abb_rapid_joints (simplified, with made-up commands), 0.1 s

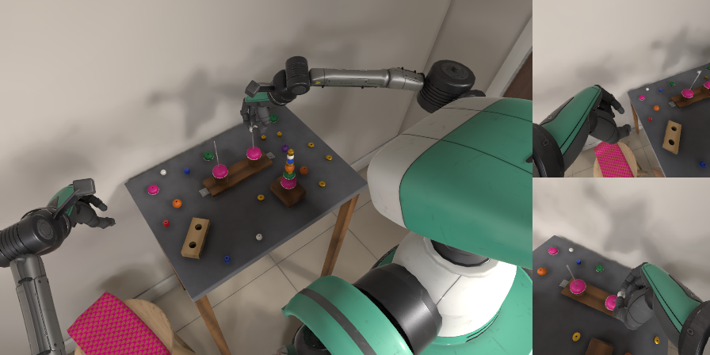R joints 99 31 -82 90 -111 69 -111, 602 -7 140, -13 30 -95, 99 -1 -14, 2, tips 17 33 106, 18 58 108, 6 43 68, -10 41 60, -21 40 55. L joints 63 87 -37 98 105 -64 17, 527 390 221, 1 -42 -91, -100 0 -1, 13, tips 15 -27 124, 15 -66 125, 6 -44 74, -10 -40 66, -22 -39 59. Torso joints 190. Base. Camera 39 348 841, 48 -34 -81, -59 -81 -1
T_ROB_R: MoveAbsJ [99.1,30.7,-82.5,90.2,-110.6,69.1,-110.9], v10, fine, tool0;
T_ROB_R: g_MoveTo 2.5;
T_ROB_R: Set_thumb [17.5,33.4,106.1];
T_ROB_R: Set_index [18.2,58.4,108.1];
T_ROB_R: Set_middle [6.3,43.4,67.7];
T_ROB_R: Set_ring [-9.7,41.2,59.8];
T_ROB_R: Set_little [-21.3,40.4,54.6];
T_ROB_L: MoveAbsJ [63.2,87.2,-36.7,98.0,105.1,-63.6,17.0], v10, fine, tool0;
T_ROB_L: g_MoveTo 13.0;
T_ROB_L: Set_thumb [14.7,-26.9,124.2];
T_ROB_L: Set_index [15.2,-66.2,125.2];
T_ROB_L: Set_middle [6.5,-43.7,74.2];
T_ROB_L: Set_ring [-9.8,-40.4,66.3];
T_ROB_L: Set_little [-21.6,-39.4,59.3];
Set_torso [190.2];
Set_base [0.0,0.0,0.0];

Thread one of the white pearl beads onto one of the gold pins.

T_ROB_R: MoveAbsJ [96.1,31.1,-84.2,90.8,-113.7,65.9,-109.8], v200, fine, tool0;
T_ROB_R: g_MoveTo 0.0;
T_ROB_R: Set_thumb [17.3,34.5,105.3];
T_ROB_R: Set_index [18.3,55.3,106.5];
T_ROB_R: Set_middle [6.3,43.5,67.7];
T_ROB_R: Set_ring [-9.8,41.4,59.5];
T_ROB_R: Set_little [-20.7,39.9,55.0];
T_ROB_L: MoveAbsJ [63.2,87.2,-36.7,98.0,105.1,-63.7,17.0], v10, fine, tool0;
T_ROB_L: Set_thumb [14.8,-26.8,124.2];
T_ROB_L: Set_index [14.5,-66.3,125.6];
T_ROB_L: Set_middle [6.4,-43.6,74.2];
T_ROB_L: Set_little [-21.3,-39.6,59.3];
Set_base [0.2,0.0,0.0];
